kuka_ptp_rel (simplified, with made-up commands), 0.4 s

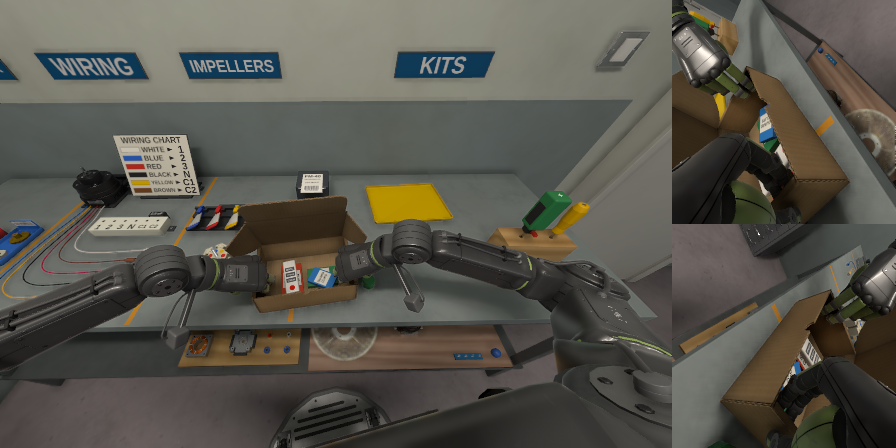R joints 43 52 -57 130 55 -66 -28, 391 -123 65, 41 -14 -90, 5 99 -13, 9, tips 16 35 123, 24 60 125, 7 59 125, -10 43 55, -22 42 50. L joints 62 56 -78 124 68 -50 -33, 404 118 66, 39 5 -92, 4 100 7, 9, tips 15 -36 125, 24 -59 127, 6 -59 125, -10 -42 56, -22 -42 51. Torso joints 398. Base. Head -12 46. Camera 101 -17 568, 68 -14 -72, -21 -98 0

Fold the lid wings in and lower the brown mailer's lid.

R: GRIP(29.0)
R: SET_thumb({thumb_x -0.9, thumb_y -9.4, thumb_z 1.1})
R: SET_index({index_x -0.5, index_y 8.6, index_z 0.1})
R: SET_middle({middle_x -0.1, middle_y 8.6, middle_z 0.2})
R: SET_ring({ring_x 0.2, ring_y -2.7, ring_z 7.9})
R: SET_little({little_x 0.6, little_y -2.5, little_z 6.6})
L: GRIP(30.2)
L: SET_thumb({thumb_x 0.0, thumb_y 9.6, thumb_z 0.1})
L: SET_index({index_x -0.3, index_y -9.2, index_z -1.0})
L: SET_middle({middle_x 0.0, middle_y -7.8, middle_z 0.0})
L: SET_ring({ring_x 0.2, ring_y 0.9, ring_z 7.8})
L: SET_little({little_x 0.3, little_y 1.2, little_z 4.2})
